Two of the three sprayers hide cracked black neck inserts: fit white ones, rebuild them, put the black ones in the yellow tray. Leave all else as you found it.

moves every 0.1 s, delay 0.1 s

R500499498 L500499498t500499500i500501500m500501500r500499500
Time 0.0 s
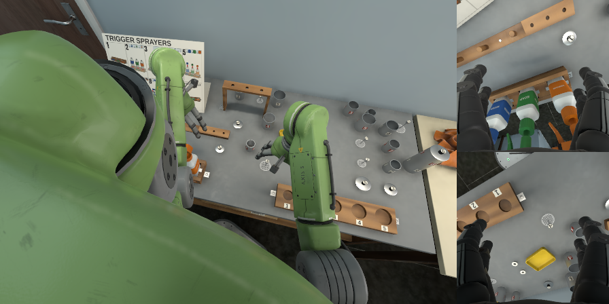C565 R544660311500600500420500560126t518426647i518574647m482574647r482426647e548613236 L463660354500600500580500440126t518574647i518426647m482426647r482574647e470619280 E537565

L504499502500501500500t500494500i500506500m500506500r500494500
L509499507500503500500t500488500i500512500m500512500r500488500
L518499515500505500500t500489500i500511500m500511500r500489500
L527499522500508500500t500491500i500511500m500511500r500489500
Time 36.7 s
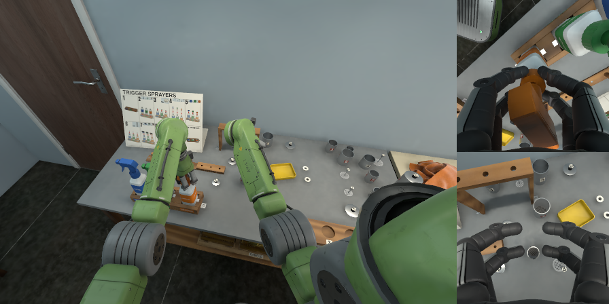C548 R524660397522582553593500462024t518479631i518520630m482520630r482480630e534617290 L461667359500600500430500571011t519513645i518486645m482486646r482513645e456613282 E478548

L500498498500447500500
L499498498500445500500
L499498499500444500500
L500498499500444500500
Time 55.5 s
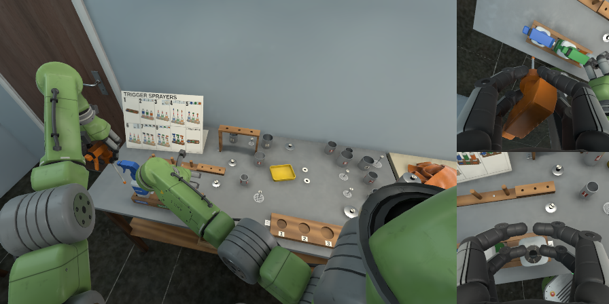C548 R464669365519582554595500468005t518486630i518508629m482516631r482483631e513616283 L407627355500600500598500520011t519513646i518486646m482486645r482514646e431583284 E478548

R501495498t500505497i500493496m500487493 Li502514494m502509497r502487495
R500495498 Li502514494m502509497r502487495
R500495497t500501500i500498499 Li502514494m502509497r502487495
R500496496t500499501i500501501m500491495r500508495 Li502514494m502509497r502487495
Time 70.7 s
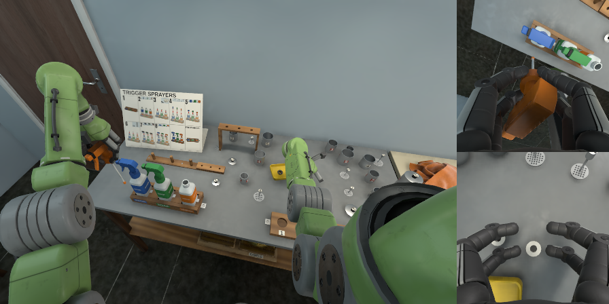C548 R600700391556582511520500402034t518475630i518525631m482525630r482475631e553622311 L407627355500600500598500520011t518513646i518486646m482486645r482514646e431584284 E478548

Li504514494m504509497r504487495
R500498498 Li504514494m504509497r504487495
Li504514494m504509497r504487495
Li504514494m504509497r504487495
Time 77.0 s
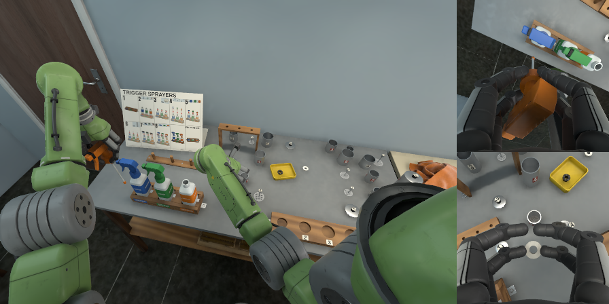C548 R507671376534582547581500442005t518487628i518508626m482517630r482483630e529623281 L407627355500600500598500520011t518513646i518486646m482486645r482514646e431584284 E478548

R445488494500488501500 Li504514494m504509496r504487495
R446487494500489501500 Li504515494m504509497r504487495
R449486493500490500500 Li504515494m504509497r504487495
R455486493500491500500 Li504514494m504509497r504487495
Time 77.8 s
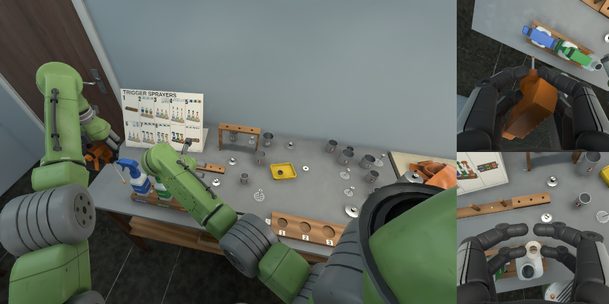C548 R468661371520582554594499466005t518487628i518508626m482517630r482483630e513616286 L407627355500600500598500520011t518513646i518486646m482486645r482514646e432584284 E478548

R497498498 Li504515494m504509496r504487495
Li504515494m504509497r504487495
Li504514494m504509497r504487495
Li504514494m504509497r504487495
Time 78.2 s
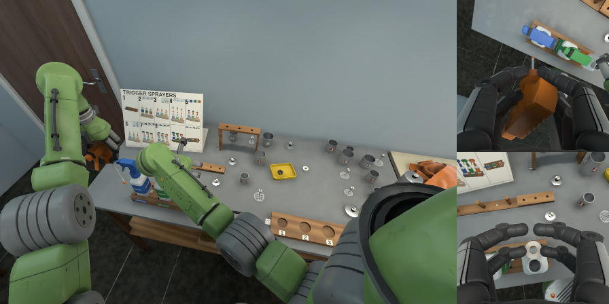C548 R465660371519582554595500468005t518487628i518508626m482517630r482483630e512616286 L407627355500600500598500520011t518513646i518486646m482486645r482514646e431584284 E478548

Li504514494m504509497r504487495
Li504515494m504509496r504487495
Li504515494m504509496r504487495
R502500500 Li504514494m504509496r504487495
R503500500 Li504514494m504509497r504487495
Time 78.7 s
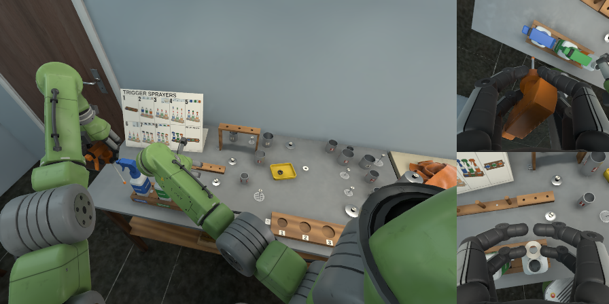C548 R465660371519582554595500468005t518487628i518508626m482517630r482483630e512616286 L407627355500600500598500520011t518513646i518486646m482486645r482514646e431584284 E478548

Li504515494m504509497r504487495
Li504515494m504509497r504487495
Li504514494m504509497r504487495
Li504514494m504509496r504487495
Li504514494m504509496r504487495
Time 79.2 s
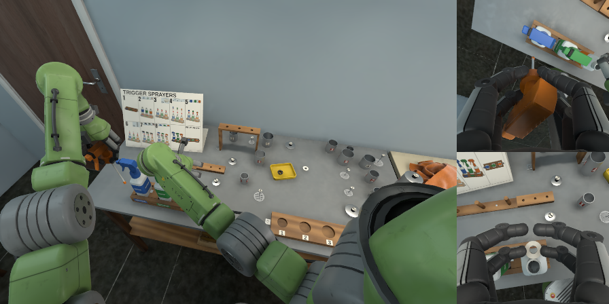C548 R466660371519582554595500468005t518487628i518508626m482517630r482483630e512616286 L407627355500600500598500520011t518513646i518486646m482486645r482514646e431584284 E478548

Li504515494m504509496r504487495
Li504515494m504509497r504487495
Li504515494m504509497r504487495
Li504514494m504509497r504487495
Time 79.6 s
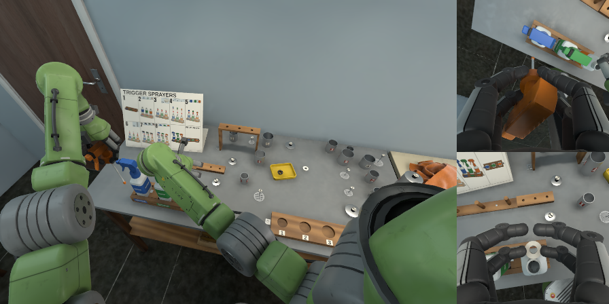C548 R466660371519582554595500468005t518487628i518508626m482517630r482483630e512616286 L407627355500600500598500520011t518513646i518486646m482486645r482514646e431584284 E478548

R500500497 Li504514494m504509497r504487495
R498500491 Li504514494m504509497r504487495
R496501485 Li504515494m504509496r504487495
R495502481 Li504515494m504509496r504487495
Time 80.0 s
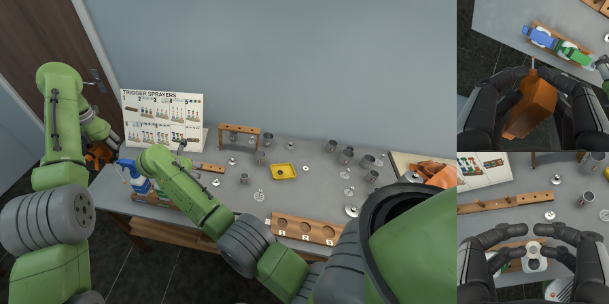C548 R465660370519582554595500468005t518487628i518508626m482517630r482483630e512616285 L407627355500600500598500520011t518513646i518486646m482486645r482514646e431584284 E478548

R495503483 Li504514494m504509496r504487495
R497506489 Li504514494m504509497r504487495
R500508496 Li504515494m504509497r504487495
R501508499 Li504515494m504509497r504487495
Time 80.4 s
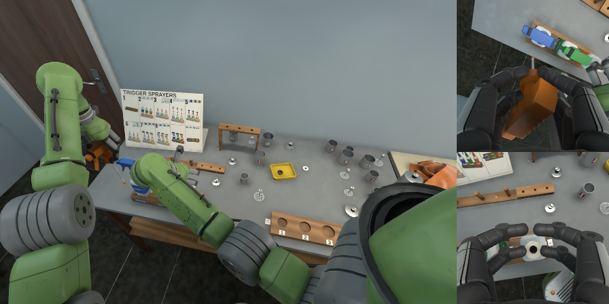C548 R463663364519582555595500468005t518487628i518508626m482517630r482483630e513617282 L407627355500600500598500520011t518513646i518486646m482486645r482514646e431584284 E478548

R501506500 Li504514494m504509497r504487495
R501505500 Li504514494m504509496r504487495
R501505499 Li504515494m504509496r504487495
Li504515494m504509496r504487495
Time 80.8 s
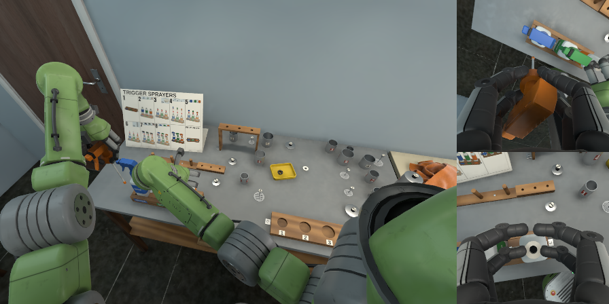C548 R463665364519582554595500468005t518487628i518508626m482518630r482483630e513619282 L407627355500600500598500520011t518513646i518486646m482486645r482514646e431584284 E478548

Li504515494m504509497r504487495
Li504515494m504509497r504487495
Li504515494m504509497r504487495
Li504514494m504509497r504487495
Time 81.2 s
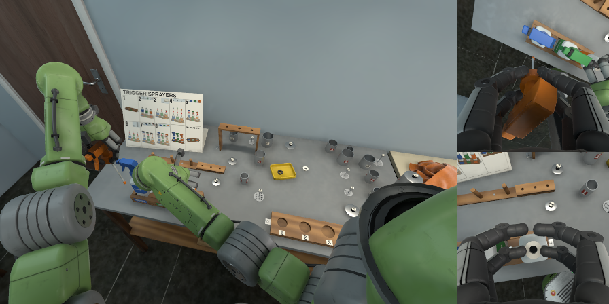C548 R463666364519582554595500468005t518487628i518508626m482518630r482483630e513619282 L407627355500600500598500520011t518513646i518486646m482486645r482514646e431584284 E478548

Li504514494m504509497r504487495
R501500500t500498501i500503502m500494498r500506497 Li504515494m504509496r504487495
Rt500495502i500508503m500499500r500501499 Li504515494m504509496r504487495
R501499500t500492503i500512504m500503501r500497501 Li504515494m504509496r504487495
R501498500t500494502m500504501r500496501 Li504515494m504509497r504487495
R501497500 Li504515494m504509497r504487495
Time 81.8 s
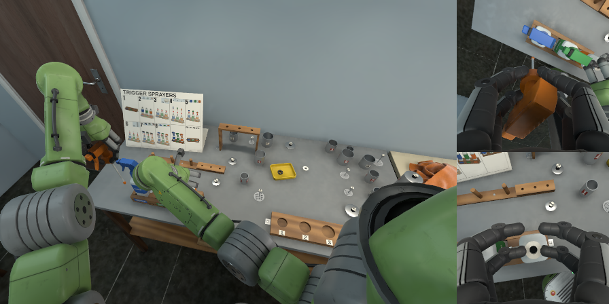C548 R463666364519582554595500468020t518481630i518517630m482519630r482482630e513619282 L407627355500600500598500520011t518513646i518486646m482486645r482514646e431584284 E478548

R501496500m500502500r500498500 Li504515494m504509497r504487495
R501495499 Li504514494m504509497r504487495
R501495499 Li504514494m504509496r504487495
Li504515494m504509496r504487495
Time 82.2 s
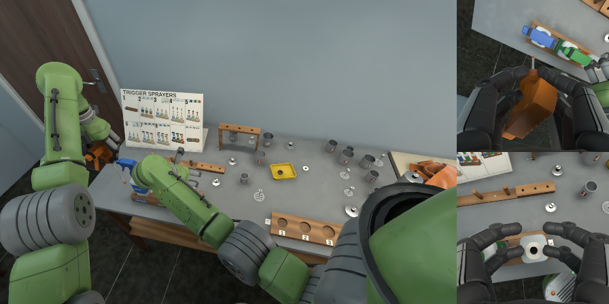C548 R463664364519582554595500468025t518479631i518521631m482521631r482479631e513618282 L407627355500600500598500520011t518513646i518486646m482486645r482514646e431584284 E478548

R501498499 Li504515494m504509496r504487495
Li504515494m504509497r504487495
Li504515494m504509497r504487495
Rt500504500i500497500m500497500r500503500 Li504515494m504509497r504487495
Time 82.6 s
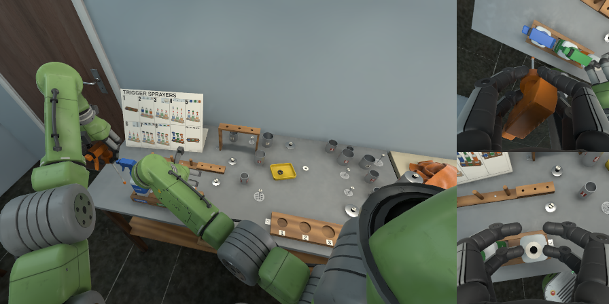C548 R463664364519582554595500468025t518479631i518521631m482521631r482479631e513618282 L407627355500600500598500520011t518513646i518486646m482486645r482514646e431584284 E478548

Rt500506500i500495500m500495500r500505500 Li504515494m504509497r504487495
Ri500495500m500495500r500505500 Li504515494m504509497r504487495
R501499499t500503500i500496500m500495500r500505500 Li504515494m504509496r504487495
Rt500500499i500498499m500498499r500503499 Li504515494m504509496r504487495
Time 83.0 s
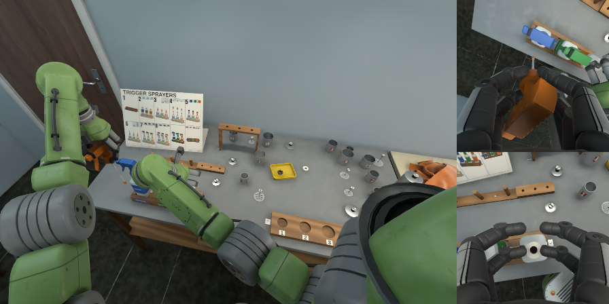C548 R463664364519582554595500468015t518485631i518516631m482517631r482484631e513618282 L407627355500600500598500520011t518513646i518486646m482486645r482514646e431584284 E478548

Rt500499500i500498500m500498500r500502500 Li504515494m504509496r504487495
Rt500499499i500498499m500498499r500502499 Li504515494m504509497r504487495
Rt500502499i500495498m500495498r500505498 Li504515494m504509497r504487495
Rt500501500i500499500m500499500r500501500 Li504515494m504509497r504487495
Rt500503500i500496499m500497499r500504499 Li504515494m504509497r504487495
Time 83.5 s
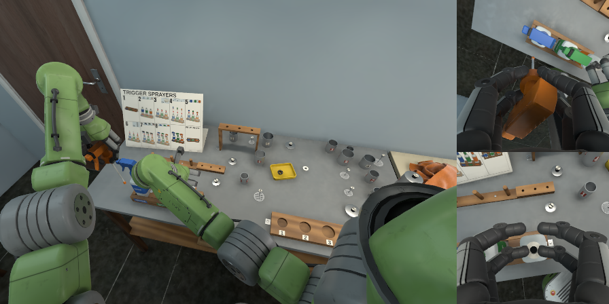C548 R463664364519582554595500468013t518484630i518514630m482514630r482487630e513618282 L407627355500600500598500520011t518513646i518486646m482486645r482514646e431584284 E478548

R501500499t500500501i500502501m500502501r500497501 Li504515494m504509496r504487495
R501502499i500502501m500502501 Li504515494m504509496r504487495
R501503499 Li504515494m504509496r504487495
R501503499 Li504515494m504509497r504487495
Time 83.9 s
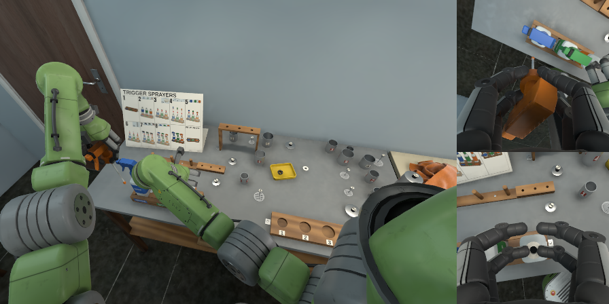C548 R463664364519582554595500468010t518486630i518513630m482513630r482487630e513618282 L407627355500600500598500520011t518513646i518486646m482486645r482514646e431584284 E478548

R501502499 Li504515494m504509497r504487495
R501502499 Li504515494m504509497r504487495
R501502499 Li504515494m504509497r504487495
R501503499r500500501 Li504515494m504509497r504487495
Rm500500501 Li504515494m504509496r504487495
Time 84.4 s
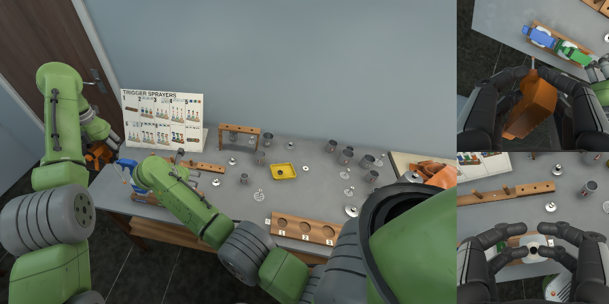C548 R463665364518582555595500468011t518486631i518513630m482514630r482486630e513619283 L407627355500600500598500520011t518513646i518486646m482486645r482514646e431584284 E478548

R501504499 Li504515494m504509496r504487495
Li504515494m504509496r504487495
Li504515494m504509497r504487495
Li504515494m504509497r504487495
R501503499t500497500i500504501m500503502r500496502 Li504515494m504509497r504487495
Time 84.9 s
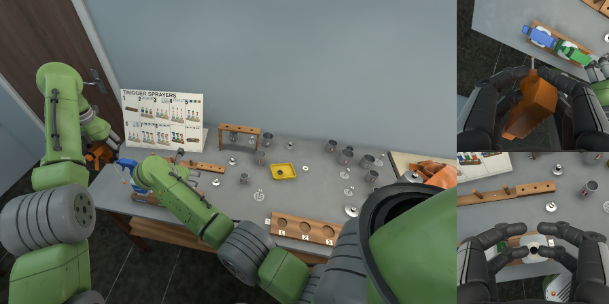C548 R463665365518582555595500468011t518485631i518513630m482514630r482487630e512619283 L407627355500600500598500520011t518513646i518486646m482486645r482514646e431584285 E478548

R501499499t500494500i500507500m500508502r500491502 Li504515494m504509497r504487495
R502495499m500509502r500490502 Li504515494m504509497r504487495
R507493502i500504500m500509501r500490501 Li504515494m504509496r504487495
R514491504m500503500r500498500 Li504515494m504509496r504487495
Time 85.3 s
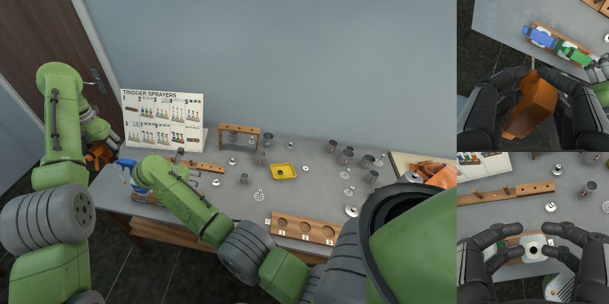C548 R464664364519582554595500468023t518480631i518519630m482521631r482479632e513618282 L407627355500600500598500520011t518513646i518486646m482486645r482514646e431584284 E478548

R521490507500500500500m500499499r500502499 Li504515494m504509496r504487495
R527489510 L503499498i504515494m504509497r504487495
R536490515m500498499 L507504499500503500500i504515494m504509497r504487495
R543491519 L513509499500506500500i504515494m504509497r504487495
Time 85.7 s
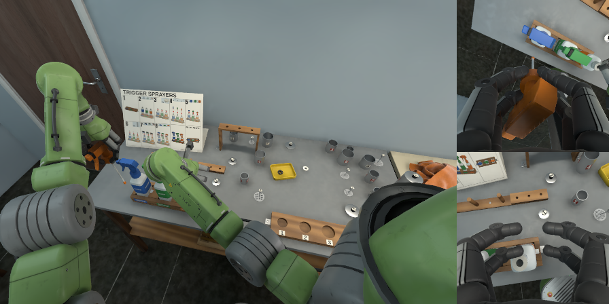C548 R472661368518582554595500468024t518479631i518520631m482522631r482479631e517618282 L407627355500600500598500520011t518513646i518486646m482486645r482514646e431584284 E478548

R548493523500501500500m500499500 L523512496500510500500i504515494m504509497r504487495
R551496524 L531510493500514500500i504515494m504509496r504487495
R552500524 L541504489500517500500i504515494m504509496r504487495
R552502525501502500500 L549496488499517500500i504515494m504509496r504487495
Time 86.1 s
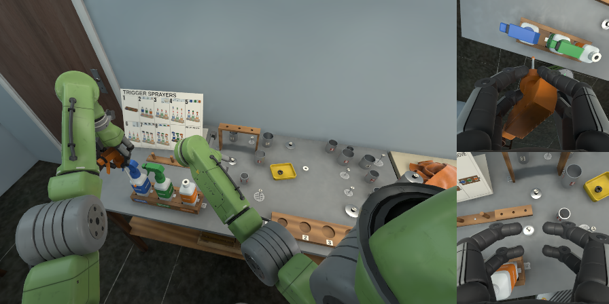C548 R492659378518582554595500467024t518479631i518520631m482521631r482479631e525619282 L417631354500600500600500504011t518513646i518486646m482486645r482514646e436588282 E478548

R550503525 L553490492499515500500i504516493m504510496r504486494e523499494
R549502526501502499500 L552488498499512499500t499491497i504518492m504512495r504484493
R544501523500502499500 L549489505500509499500t499490496i504519491m504514494r504482492
R538500520 L546490509500507499500t499489496i504520490m505515494r505481492
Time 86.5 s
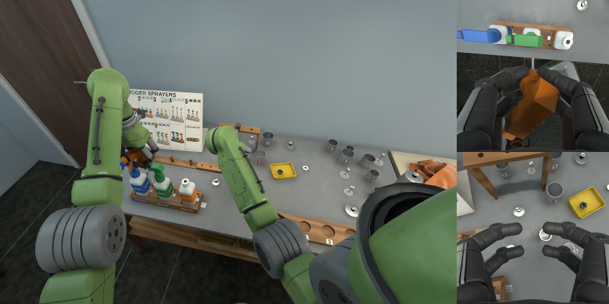C548 R512659390520582554594500465024t518479631i518520631m482521631r482479631e530621286 L438627352500600500599500484010t518513646i518487646m482486645r482514646e445588279 E478548

R527499514 L544492510500506500500t499492497i504517492m504512495r504484494
R517497508501501500500e503499505 L542492510500505500500t499494497i504514494m504508497r504487495e519492514
R508497502 L535494509500504500500i504514494m504508497r504487495
L526498507500503499500i504514494m504508497r504487495
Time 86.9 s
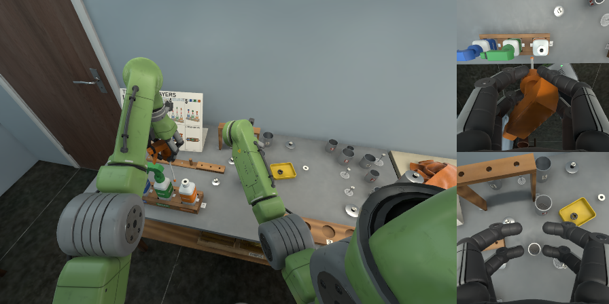C548 R522659394521582553593500464024t518479631i518520631m482521631r482479631e533620288 L454624356499600500597501476010t518513646i518487646m482487645r482514646e453584282 E478548

L515502504i504514494m504509497r504487495
L505505501i504514494m504509497r504487495
L500505499i504514494m504509497r504487495
Li504514494m504509497r504487495
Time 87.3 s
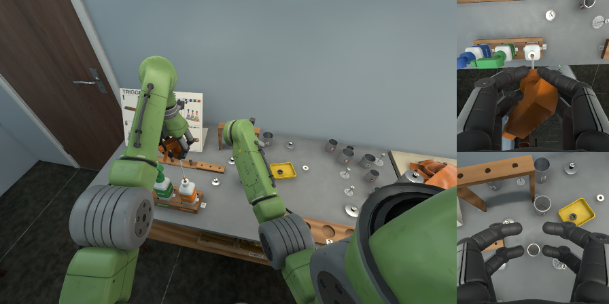C548 R523659395521582553593500463024t518479631i518520631m482521631r482479631e533620289 L462625359500600500597500474010t518513646i518487646m482486645r482514646e457583285 E478548

Li504514494m504509497r504487495
L500499498t499493498i504514494m504509497r504487495
Li504514494m504509496r504487495
Li504514494m504509496r504487495
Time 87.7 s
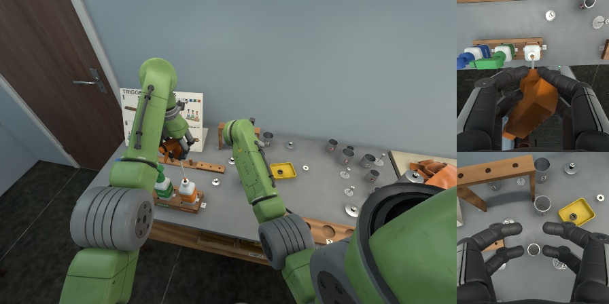C548 R523659395521582553593500463024t518479631i518520631m482521631r482479631e534620289 L462626359500600500597500474011t518513646i518487646m482486645r482514646e457584285 E478548

Li504514494m504509496r504486494
Li504514494m504508497r504487495
L498499498i504513494m504508497r504487495
R498499498 L497499498i504513494m504508497r504487495
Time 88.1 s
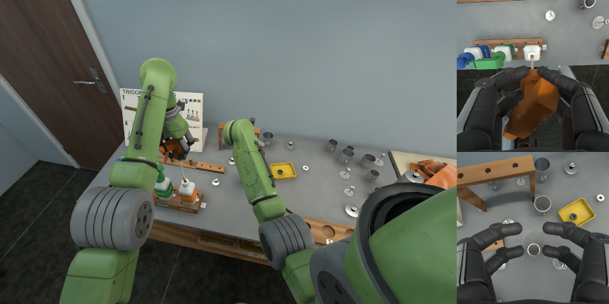C548 R523659395521582553593500463024t518479631i518520631m482521631r482479631e534620289 L462626359500600500597500474010t518513646i518487646m482486645r482514646e457584285 E478548

Re499484501 Li504513495m504508497r504488495
Re499484501 Li504513495m504508497r504488495
Li504513495m504508497r504488495
Li504513495m504508497r504487495
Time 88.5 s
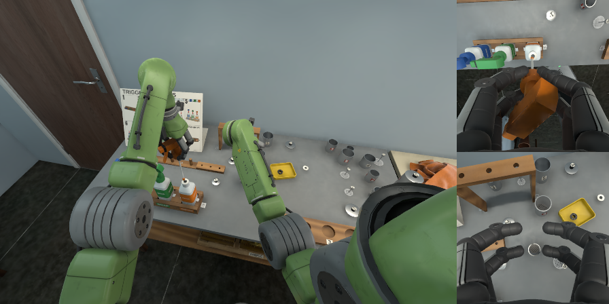C548 R522659395521582553593500463024t518479631i518520631m482521631r482479631e533619289 L461626359500600500597500474011t518513646i518486646m482486645r482514646e456584285 E478548

L500500498t499494497i504513495m504507497r504488495
L501501498i504513494m504507497r504488495
L501503498i504513494m504508497r504488495
L501504498t499493497i504514494m504509497r504487495
L501507498i504514495m504509497r504487495
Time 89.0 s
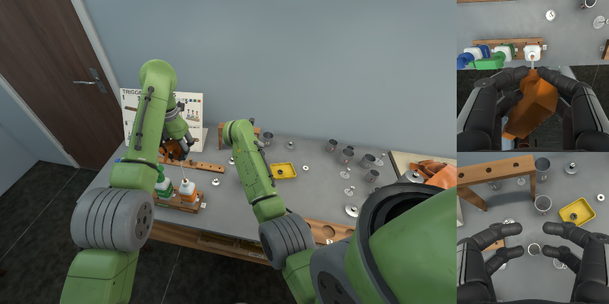C548 R522659395521582553593500463024t518479631i518520631m482521631r482479631e533619288 L461627359500600500597500474011t518513646i518486646m482486645r482514646e457584285 E478548

L500510499i504514495m504509497r504486495
L500513499i504514495m504509497r504486495
L499514498501499500500i504514494m504509497r504487495
L499518498500496500500i504515494m504509497r504487495
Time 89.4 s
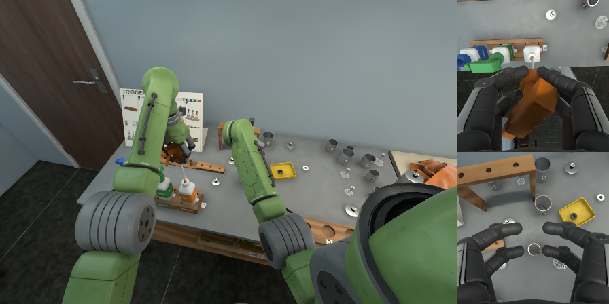C548 R522659395521582553593500463024t518479631i518520631m482521631r482479631e533619288 L462631359500600500597500474011t518513646i518486646m482486645r482514646e457587284 E478548

L499522498500492500500i504515494m504509497r504487495
Re500489501 L499529498500488500500i504515494m504509497r504487495e499522499
L499535498501485500500i504514494m504509497r504487495
L498539498501483500500i504514494m504509496r504487494
